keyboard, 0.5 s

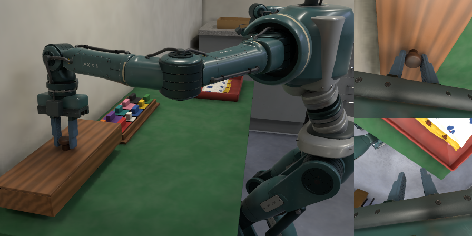R 338 350 1460, 0 100 0, -55 0 83, 31. L -276 383 735, -3 99 -13, 97 0 -25, 31. Base. Camera 490, 0 40 92, 100 0 0

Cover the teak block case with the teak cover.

L> d3 r30 w9 x31
